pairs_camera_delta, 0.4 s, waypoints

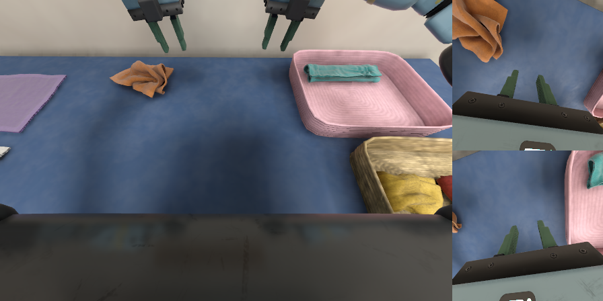R 129 -282 398, -11 35 93, 99 3 11, 41. L -138 -278 397, 11 36 93, 99 -6 -10, 38. Base. Head 0 61. Camera 375, 0 -48 -88

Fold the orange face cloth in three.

R: position x=+0 y=+0 z=+0 | L: position x=+0 y=+0 z=+0 | base forward=+1 left=+70 turn_left=+0.1
